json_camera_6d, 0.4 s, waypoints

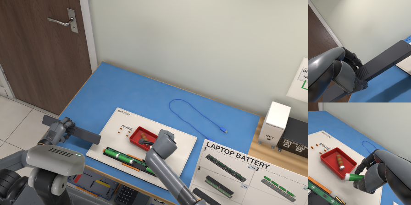R 19 189 1542, -21 57 79, 32 -72 61, 5, tips 15 31 124, 25 59 125, 6 45 64, -13 42 57. L -376 122 1609, 29 -5 96, -29 95 14, 33, tips 17 -22 123, 26 -72 125, 6 -72 125, -14 -42 57. Base. Camera 1409, 2 -63 -78
{"right": {"position": [0.019, 0.189, 1.542], "rotation": [-0.923, -0.384, 0.030, 0.321, -0.724, 0.610], "gripper": 0.005, "thumb": [0.015, 0.031, 0.124], "index": [0.025, 0.059, 0.125], "middle": [0.006, 0.045, 0.064], "ring": [-0.013, 0.042, 0.057]}, "left": {"position": [-0.376, 0.122, 1.609], "rotation": [0.911, 0.321, -0.259, -0.293, 0.946, 0.140], "gripper": 0.033, "thumb": [0.017, -0.022, 0.123], "index": [0.026, -0.072, 0.125], "middle": [0.006, -0.072, 0.125], "ring": [-0.014, -0.042, 0.057]}, "base": [0.000, 0.000, 0.000]}

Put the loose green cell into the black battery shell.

{"right": {"position": [-0.017, 0.180, 1.539], "rotation": [-0.926, 0.091, -0.366, -0.309, -0.739, 0.599], "gripper": 0.000, "thumb": [0.019, 0.043, 0.121], "index": [0.024, 0.049, 0.121], "middle": [0.006, 0.045, 0.063], "ring": [-0.013, 0.043, 0.057]}, "left": {"position": [-0.376, 0.122, 1.608], "rotation": [0.911, 0.320, -0.259, -0.293, 0.946, 0.140], "gripper": 0.019, "thumb": [0.021, -0.061, 0.108], "index": [0.024, -0.051, 0.119], "middle": [0.006, -0.052, 0.117], "ring": [-0.013, -0.042, 0.057]}, "base": [0.000, 0.000, 0.000]}
